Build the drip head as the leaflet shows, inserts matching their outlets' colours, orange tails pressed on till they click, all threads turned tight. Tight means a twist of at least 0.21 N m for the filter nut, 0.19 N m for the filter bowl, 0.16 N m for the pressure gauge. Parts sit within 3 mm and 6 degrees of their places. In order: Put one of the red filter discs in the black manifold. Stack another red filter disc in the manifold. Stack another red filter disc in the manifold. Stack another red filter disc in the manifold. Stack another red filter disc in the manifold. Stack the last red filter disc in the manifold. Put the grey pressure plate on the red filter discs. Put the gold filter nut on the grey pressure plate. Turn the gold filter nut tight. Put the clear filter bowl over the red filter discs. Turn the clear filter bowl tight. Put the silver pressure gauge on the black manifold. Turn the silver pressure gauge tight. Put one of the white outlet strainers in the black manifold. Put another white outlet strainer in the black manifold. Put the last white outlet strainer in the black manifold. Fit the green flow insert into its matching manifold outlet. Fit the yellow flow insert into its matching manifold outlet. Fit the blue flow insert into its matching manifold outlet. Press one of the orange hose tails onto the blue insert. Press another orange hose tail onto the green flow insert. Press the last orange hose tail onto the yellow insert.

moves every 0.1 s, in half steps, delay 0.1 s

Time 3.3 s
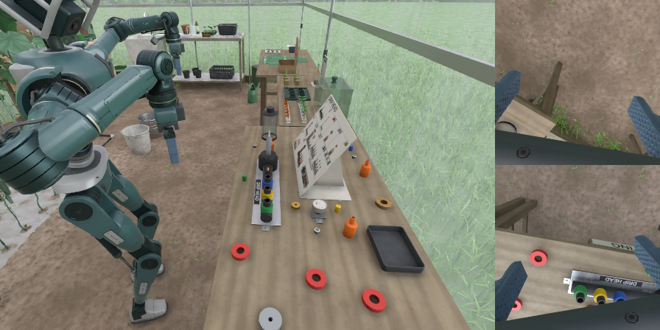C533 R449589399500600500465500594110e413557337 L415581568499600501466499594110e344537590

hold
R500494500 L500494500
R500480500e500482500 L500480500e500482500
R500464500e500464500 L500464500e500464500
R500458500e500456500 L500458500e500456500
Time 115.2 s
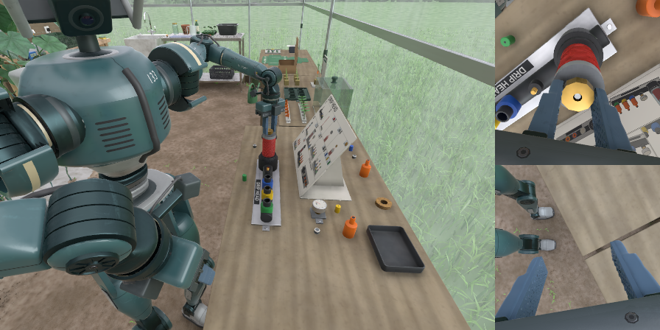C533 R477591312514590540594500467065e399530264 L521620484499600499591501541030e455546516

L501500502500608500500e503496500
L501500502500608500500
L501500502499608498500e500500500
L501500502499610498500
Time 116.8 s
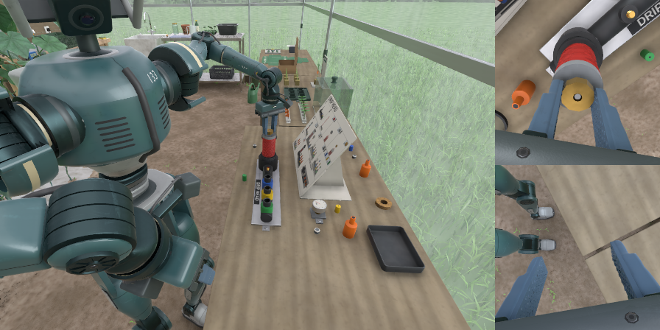C533 R477591312514590540594500467065e399530264 L521620485499600502406500466030e456543516

L503500500497610500500
L503500500499610498500
L503500500499610498500e502500499
L503500500499608498500
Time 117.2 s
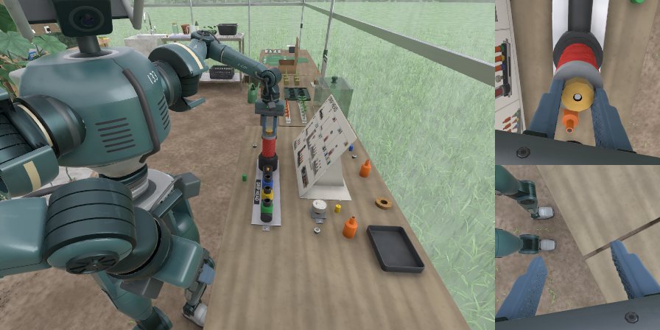C533 R477591312514590540594500467065e399530264 L521620485500600501407500536030e456542516

L503500500499608498500e496502501
L503500500499608498500
L502500499499608498500
L502500499499608498500e502502499
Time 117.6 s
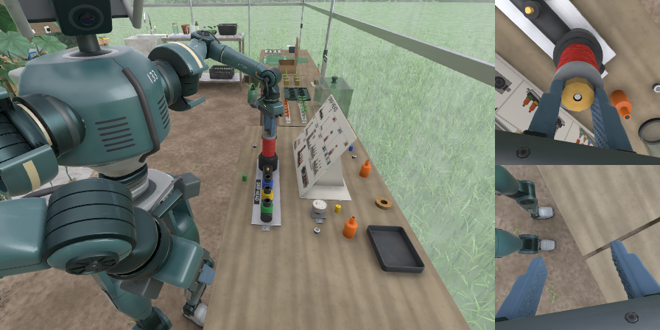C533 R477591312514590540594500467065e399530264 L521620484500600500471500596030e456542515

L500500500499602498500
L501500502499564498500
hold
hold
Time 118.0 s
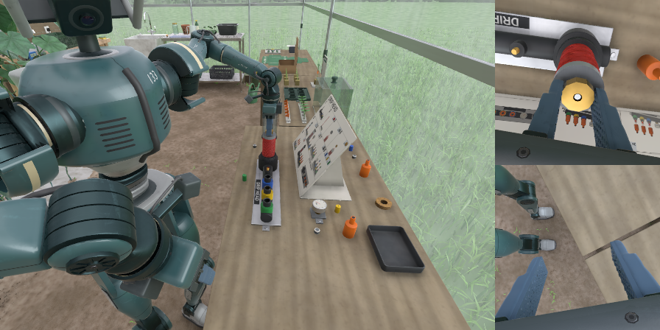C533 R477591312514590541594500467065e399530264 L521620484500600500519500598030e456542515

hold
L501500502500500500511
hold
hold
hold
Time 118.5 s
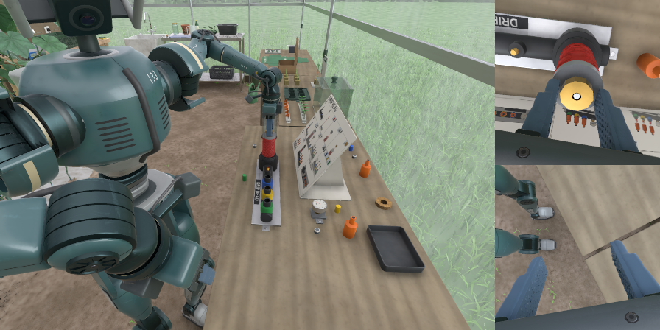C533 R477591312514590540594500467065e399530264 L521620485500600500520500598041e456542516

L499500498497476500500
L499500498497436500500e497506500
L500500500500410500500
L500500500500402500500e502504499
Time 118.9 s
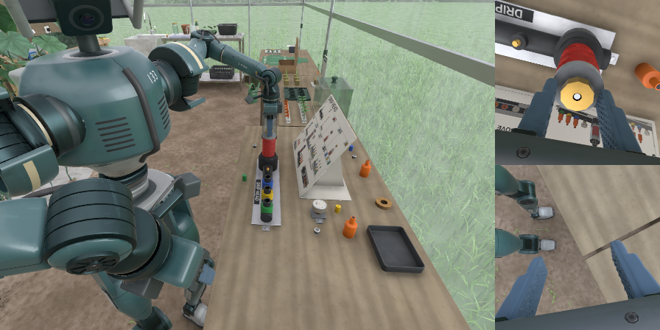C533 R477591312514590540594500467065e399530264 L521620484501600499488501599041e456542516

L500502500498400501500
L500500500498398501500e500504500
L500500500500400500500
L500500500500400500500e500504500
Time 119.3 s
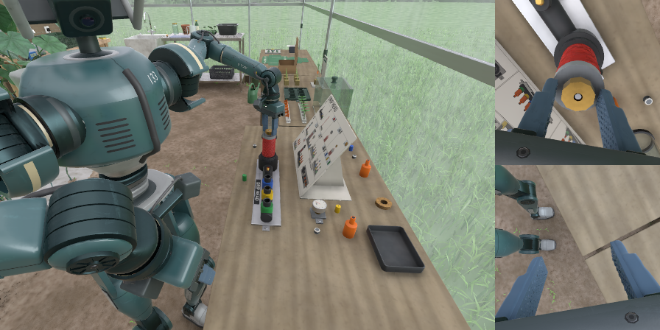C533 R477591312514590540594500467065e399530264 L521620484501600499424501565041e456543516

L500500500498400501500
L500500500498398501500e498504501
L500500500500400500500
L500500500500400500500e500504500
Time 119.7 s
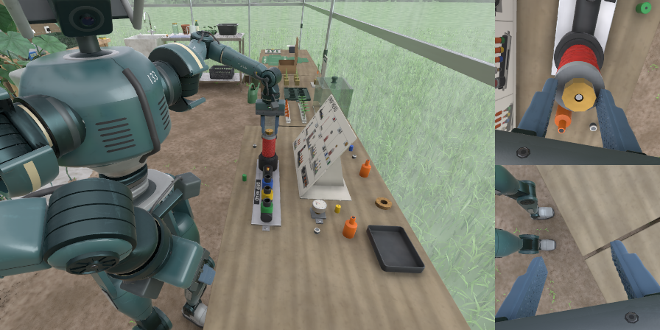C533 R477591312514590540594500467065e399530264 L521620484500600500400500504041e456543516

L500500500500400500500
L500500500500400500500
L500500500500400500500e498504501
L500500500498400501500
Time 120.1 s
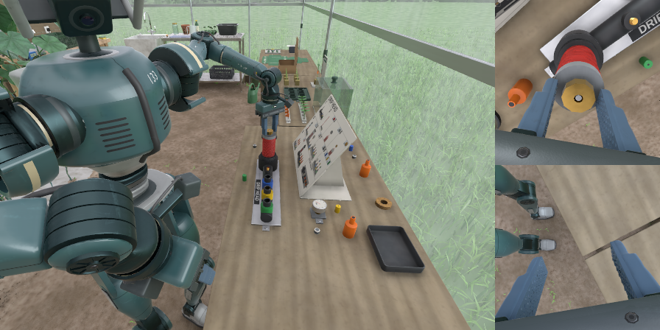C533 R477591312514590540594500467065e399530264 L521620484500600501430501428041e456544516

L500500500498398501500
L500500500500400500500e500504500
L500500500500402500500
L500500500500400500500e500506500
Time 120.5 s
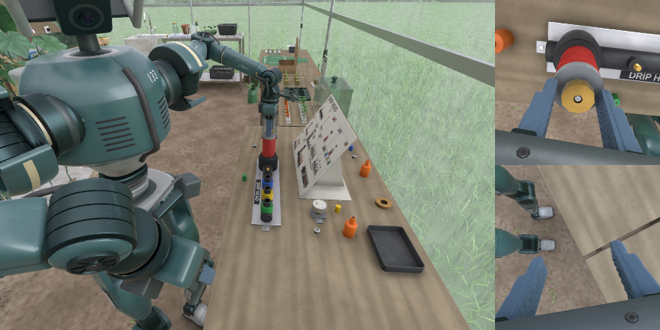C533 R477591312514590540594500467065e399530264 L521620484500600500489500401041e456544516

L500500500500420500500
L500500500500462500500
hold
hold
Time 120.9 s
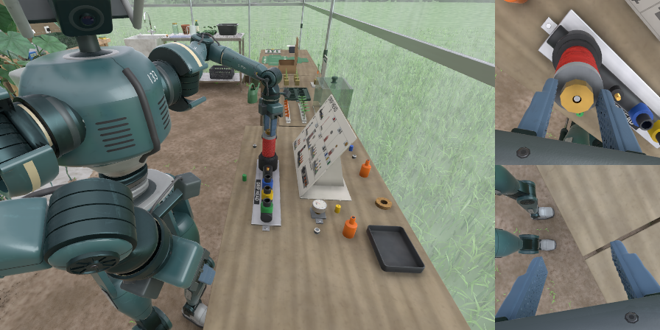C533 R477591312514590540594500467065e399530264 L521620484500600500542500409041e456544516

L500500500500500500479
hold
hold
hold
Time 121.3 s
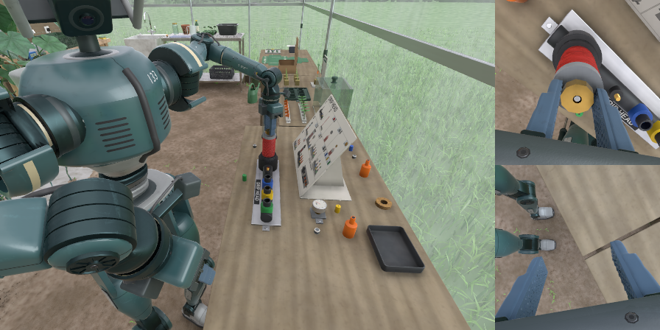C533 R477591312514590540594500467065e399530264 L521620484500600500542500409030e456544516

hold
hold
L500500500500524500500
L500500500500566500500e500500500
L500500500500594500500
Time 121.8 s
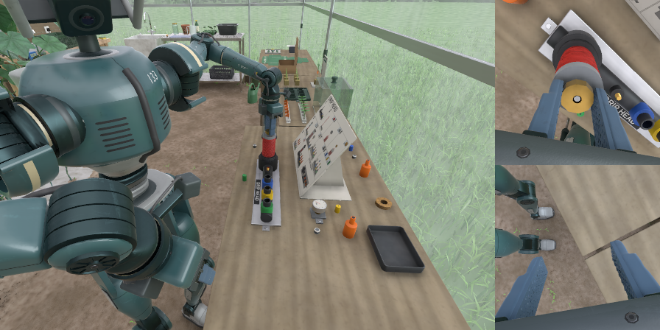C533 R477591312514590540594500467065e399530264 L521620484500600500530500405030e456544516

L500500500500604500500e500500500
L500500500502606499500
L501500502502606499500
L500500503502606499500e497500500
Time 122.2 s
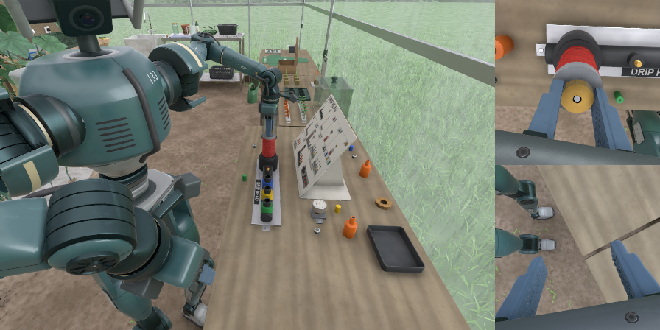C533 R477591312514590540594500467065e399530264 L521620484500600500454500411030e456543516

L500500503502606499500
L500500503502608499500
L503500503502606499500e500498500
L503500503502606499500
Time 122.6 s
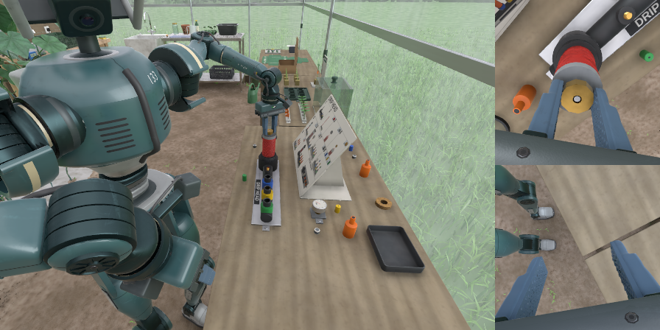C533 R477591312514590541594500467065e399530264 L521620484500600500405500470030e456543516

L503500503502604499500e498500501
L503500503500606497500
L503500503500608497500e497500500
L503500503500596497500
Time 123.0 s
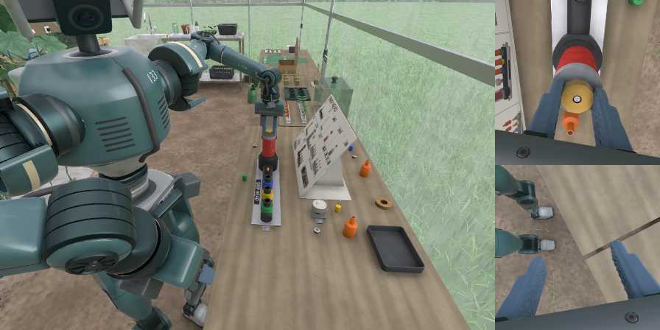C533 R477591312515590540594500467065e399529264 L521620484500600499407500537030e456543516

L505500503500574497500
L505500503500548497500
L505500503500522497500
hold
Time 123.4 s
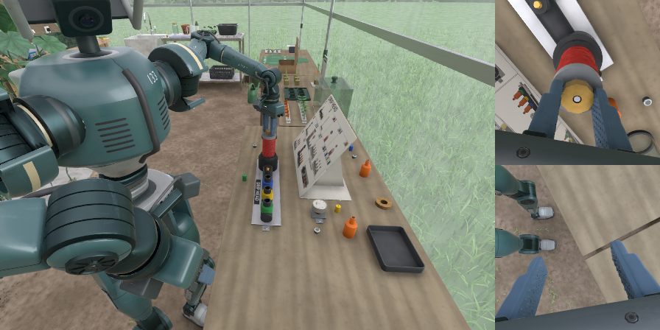C533 R477591312514590541594500467065e399530264 L521620484499600499441500581030e456542515

hold
L504500502500524497500
L504500502500548497500e496504501
L504500502499556496500
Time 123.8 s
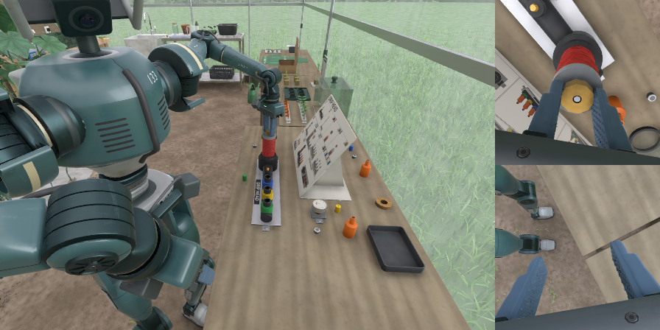C533 R477591312514590540594500467065e399530264 L521620484499600499452500588030e456542516

L504500502499552496500
L506500500500534497500
hold
hold
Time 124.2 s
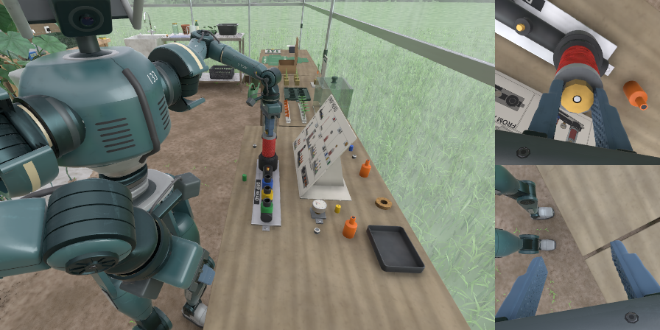C533 R477591312514590540594500467065e399530264 L521621484499600499478501598030e456542516

L500500500500500500500
hold
hold
hold
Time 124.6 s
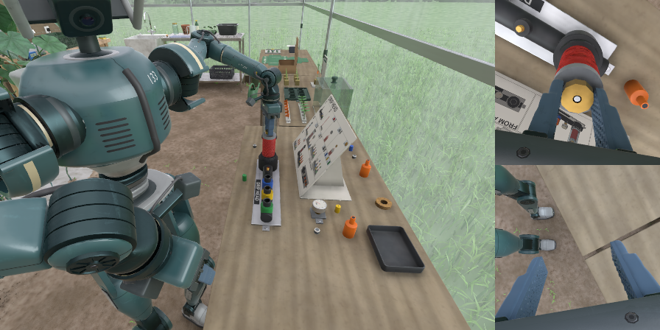C533 R477591312514590540594500467065e399530264 L521621484499600499479501598030e456542515

L500500500500500500514
hold
hold
hold
hold
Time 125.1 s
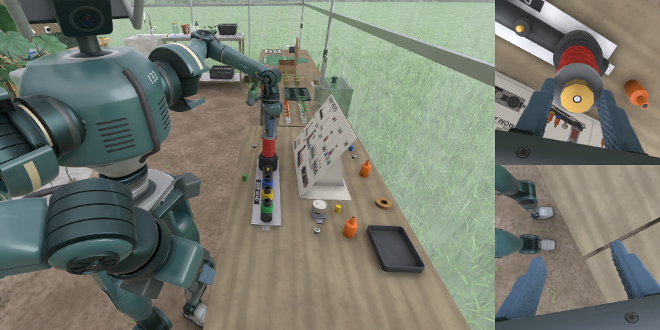C533 R477591312514590540594500467065e399530264 L521621484499600499479501598044e456542515

L503480500499498498500
L504456505499494498500
L505444527500478497500
L504444554500462500518
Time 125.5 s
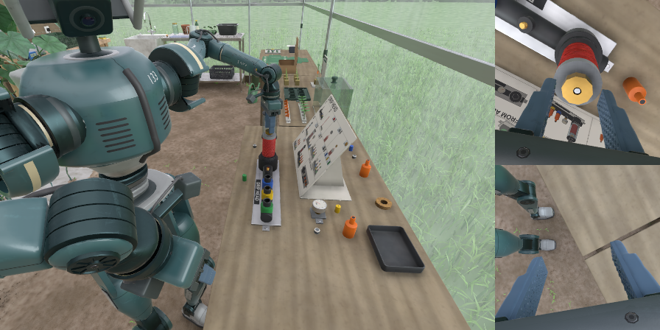C533 R477591312514590540594500467065e399530264 L521614485500600499475501597044e453541515

L505456580500450500500e475500498
L508472599500444500500e480500498
L508492608500444500500e489500499
L509504613500444500500
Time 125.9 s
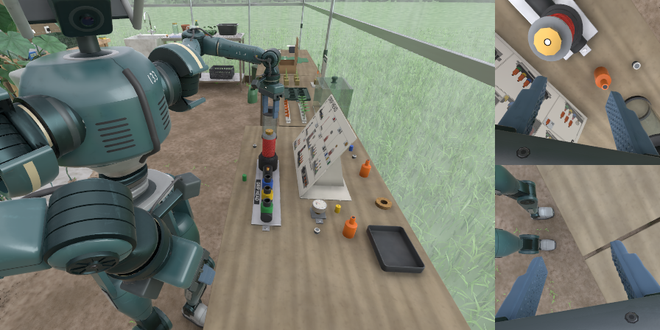C533 R477591312514590540594500467065e399530264 L523606504501600499441501581062e448541515

L508516611500444500500
L510524607501444502500
L510528607501444502500e528512502
L510528607503444500500e534518503
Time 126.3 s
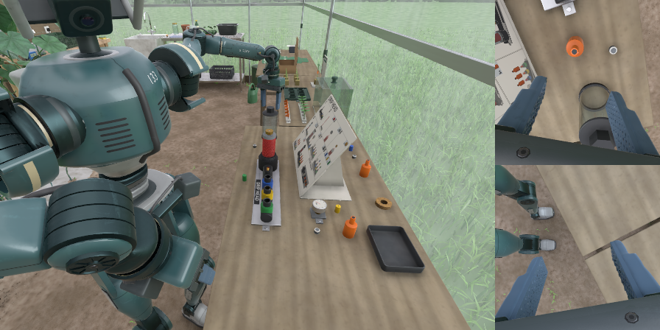C533 R477591312514590540594500467065e399530264 L525610528501600500413501549062e452542515

L508526608502444499500e538520502
L509522603500446500500
L509518587501454502500
L508514564503466500500
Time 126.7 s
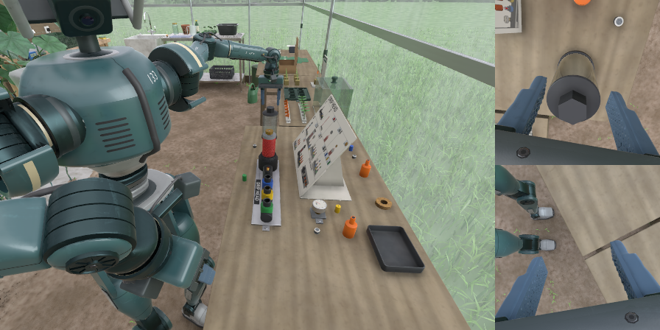C533 R477591312515590540594500467065e399530264 L527615551500600500400500509062e463546515

L504508536502480499500
hold
hold
hold
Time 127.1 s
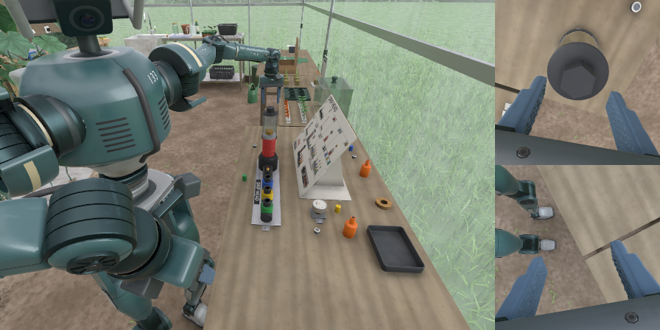C533 R477591312514590540594500467065e399530264 L527616557501600500400501497062e466547515

hold
hold
L500522500500498500500
L500542500498496501488
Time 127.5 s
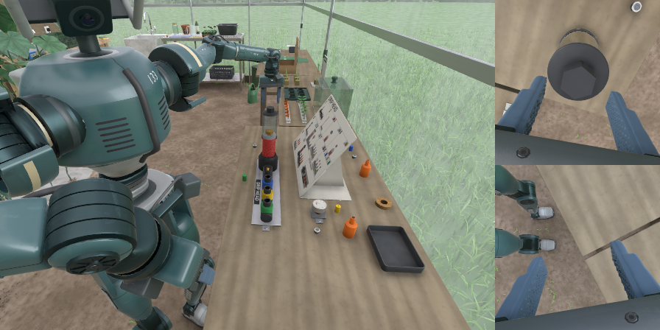C533 R477591312514590540594500467065e399530264 L527618557500600501400500496062e466547515

L502548499
L500542500
L500526500
L500508500
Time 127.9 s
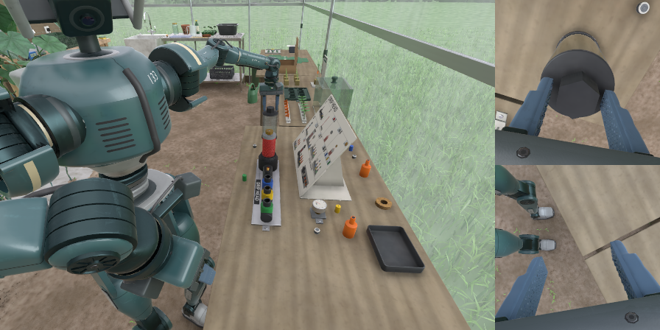C533 R477591312514590540594500467065e399530264 L527626557500600500400500495050e469549514

hold
L500498500500500500478
L500500500
hold
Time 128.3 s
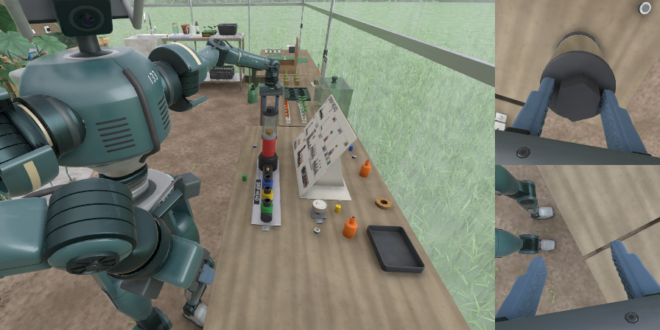C533 R477591312514590540594500467065e399530264 L527626557500600500400500495038e469549514

hold
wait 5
L499500498
hold
hold
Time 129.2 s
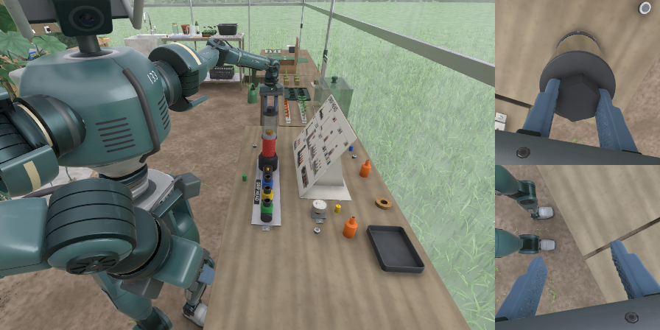C533 R477591312514590540594500467065e399530264 L527626557500600500400500495036e469549515

hold
L502476496500492500500
L504450489500480500500e481488503
L509432474500464500500
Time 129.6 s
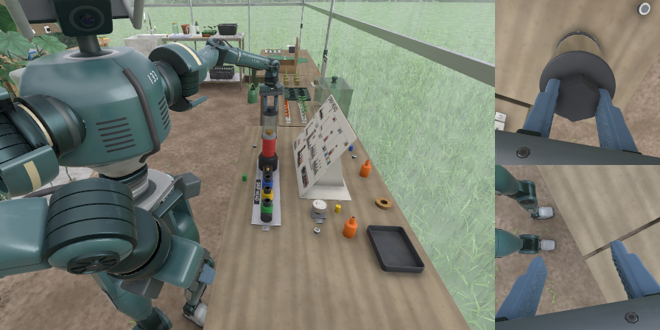C533 R477591312514590540594500467065e399530264 L528623556500600500400500491036e467548515

L515426456498452501500
L519426445498448501500
L518428440500446500500
L515430437500444500500e482482500
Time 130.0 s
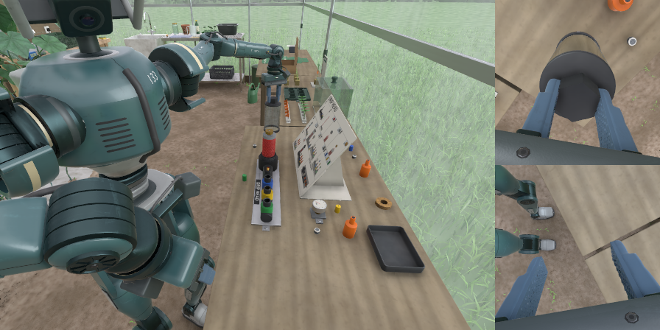C533 R477591312514590540594500467065e399530264 L531608547500600500410500457036e462541515

L511432436498444501500
L507436434497444500500
L503440432500446500500
L497438429500446500500
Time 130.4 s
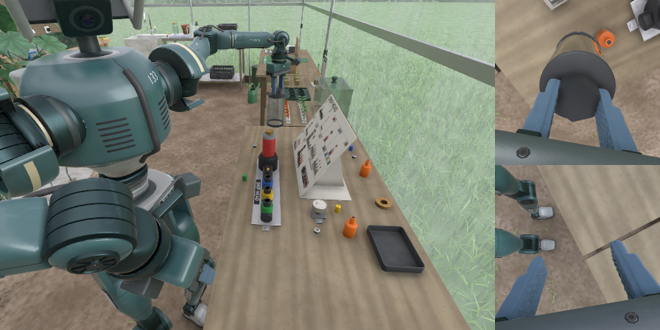C533 R477591312514590540594500467065e399530264 L533595534500600500431500427036e460539515

L493438427498444501500e485484497
L489440428497444500500e486490499
L486442431497444500500
L485450439500452500500
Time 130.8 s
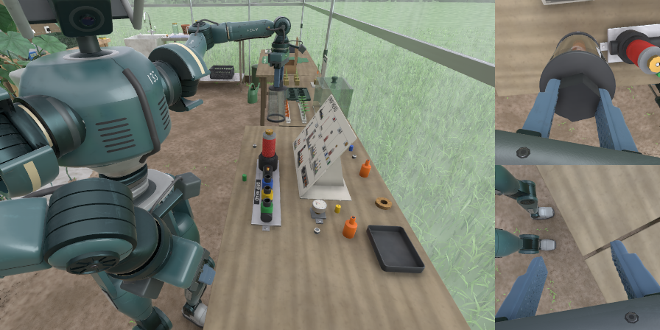C533 R477591312514590540594500467065e399530264 L531580517500600500471500404036e456534514

L487462454500464500500
L494478474498480501500
hold
hold
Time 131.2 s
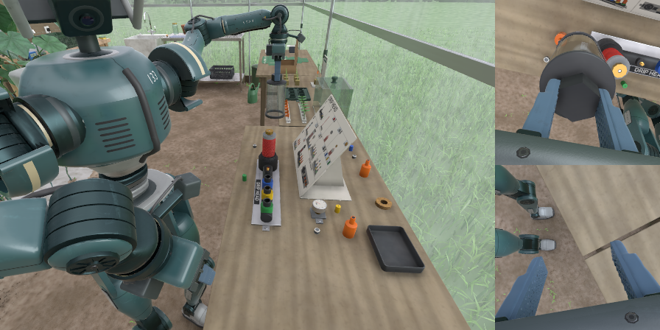C533 R477591312514590540594500467065e399530264 L529573509500600500492500400036e455532514

hold
L493502477
L484506450
L476508429
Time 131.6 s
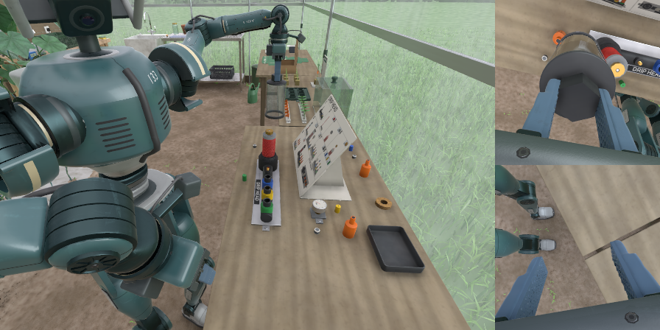C533 R477591312514590540594500467065e399530264 L528574505499600500493500400036e453532514

L471508417500500500500e487504500
L475512421e493504501
L481518437500500500500e498504501
L489540462
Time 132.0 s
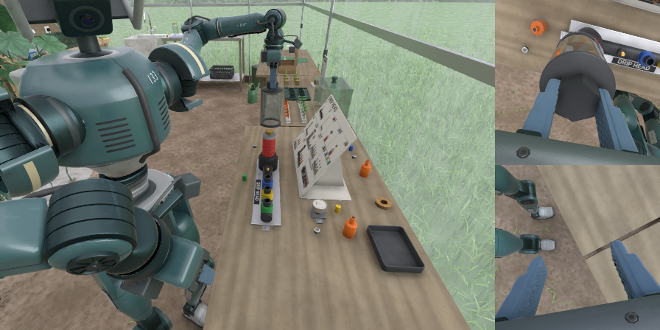C533 R477591312514590540594500467065e399530264 L523576490500600500492500400036e452532514

L495560485
L499574498
L501578502
L501580502
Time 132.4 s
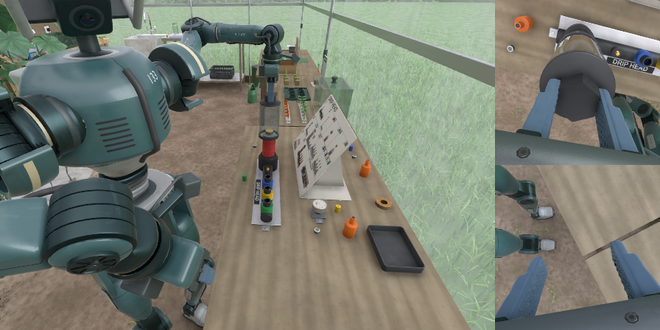C533 R477591312514590540594500467065e399530264 L521588485500600500493500400036e451533514

L500576500e510508502
L500562500e510510502
L501542502
L500530503
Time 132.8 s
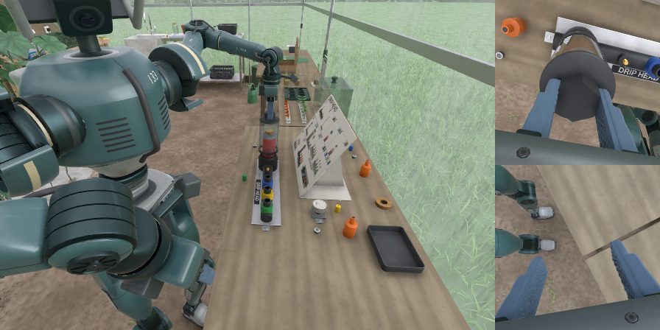C533 R477591312514590540594500467065e399530264 L521606485500600500492500400036e454534514

L500522500
hold
L501504510503498500500
hold
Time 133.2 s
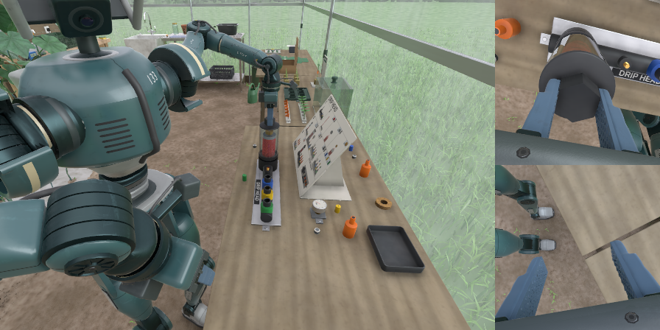C533 R477591311515590541594500467065e399530264 L521609484500600499492499400036e454534514

hold
L501502510503506500500
L501502510503540500500
L501502510502576499500
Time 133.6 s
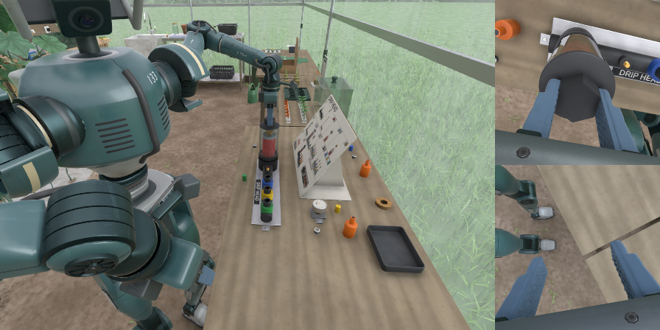C533 R477591312514590541594500467065e399530264 L521609484500600499487499401036e454534514

L501500510502592499500
L501500510502594499500
L501500510503596497500
L501500510502596496500
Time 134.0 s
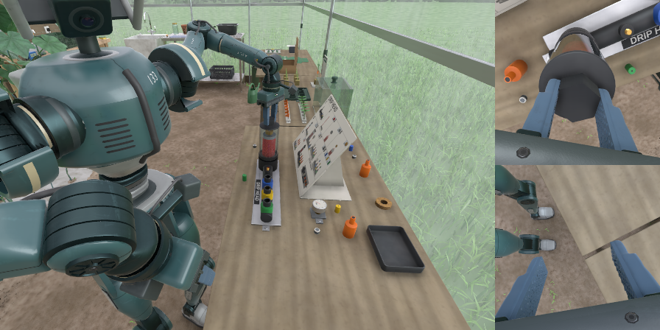C533 R477591312514590541594500467065e399530264 L521610484499600499422499437036e455534514

L502500512502598496500
L502500512502598496500
L502500512502596496500
L502498512500598494500
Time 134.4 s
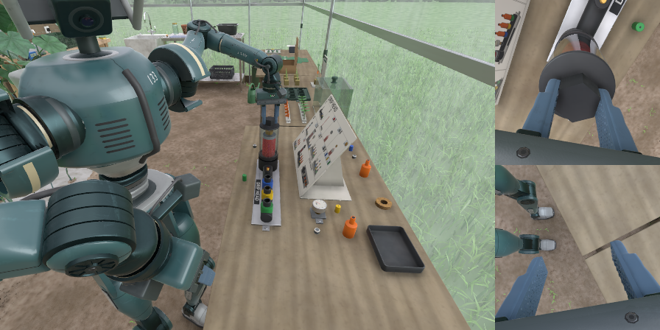C533 R477591312514590541594500467065e399530264 L521610484499600499400499496036e455534514

L503500510500596494500
L503500510500596494500
L503500510499596496500
L503500510499598496500
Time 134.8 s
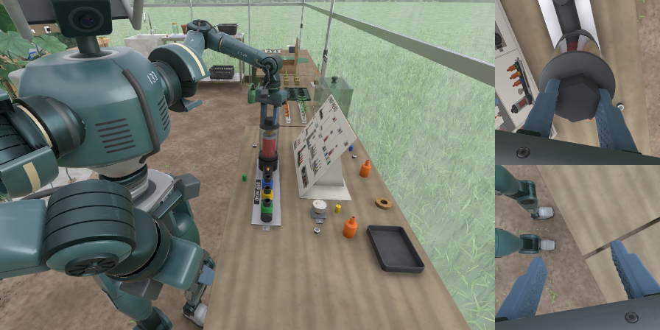C533 R477591312514590541594500467065e399530264 L521610484499600499422499563036e455534514

L503498510499596496500
L503500510498596494500
L503500510498586494500
L503500510497548497500
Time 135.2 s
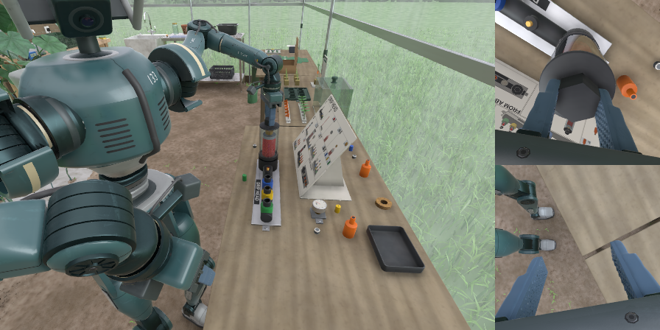C533 R477591312514590541594500467065e399530264 L521610484499600499482500598036e455534514

L505500509497516497500
hold
hold
L504500507
L502500506497500497513
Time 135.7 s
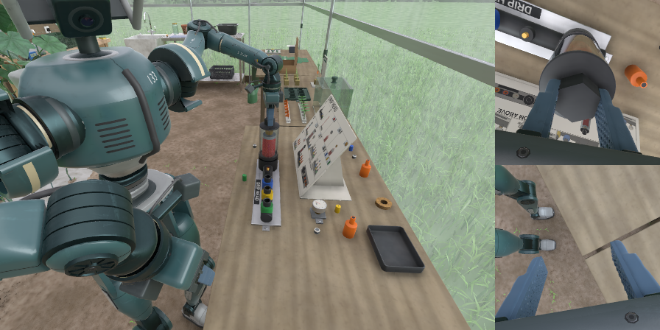C533 R477591312514590541594500467065e399530264 L521610484499600500495500600036e455534514

hold
hold
hold
L500498500499492498500
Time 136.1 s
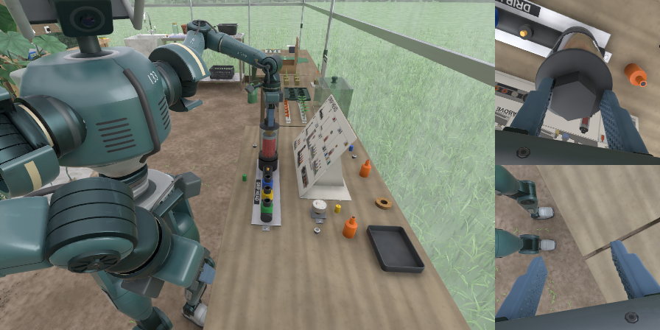C533 R477591312514590540594500467065e399530264 L521610485500600499495501600049e454534514

L500500500500456500500e498502501
L500500500501416502500
L500500500501398502500
L500500500502392499500e499496498
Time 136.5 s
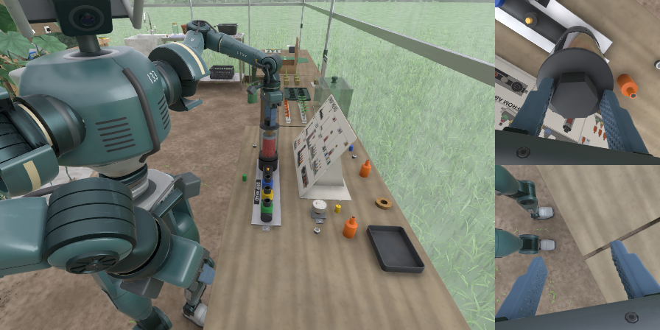C533 R477591312514590540594500467065e399530264 L521610485500600499454501589049e454533514

L500500500502392499500
L500500500500392500500
L500500500501392502500e503496500
L500500500501392502500
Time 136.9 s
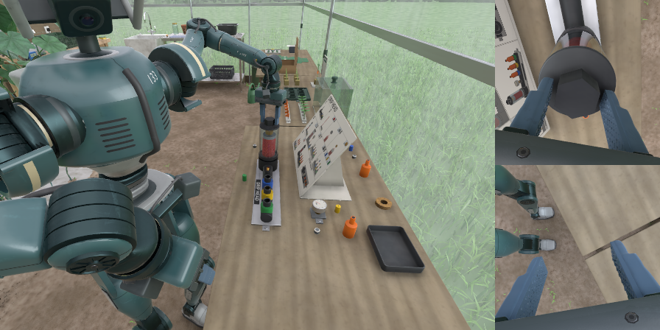C533 R477591312514590540594500467065e399530264 L521610485500600501404500529049e455532514

L500500500500392500500
L500500500500394500500
L500500500501394502500e507498499
L500500500501394502500
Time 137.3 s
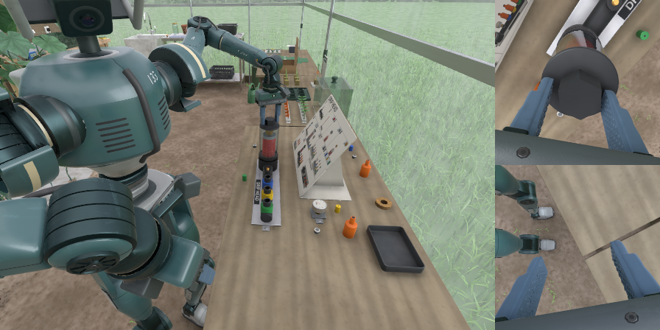C533 R477591312514590540594500467065e399530264 L521610485499600501408500460049e456530513

L500500500500392500500
L500500500500392500500e502496499
L500500500501392502500
L500500500501392502500
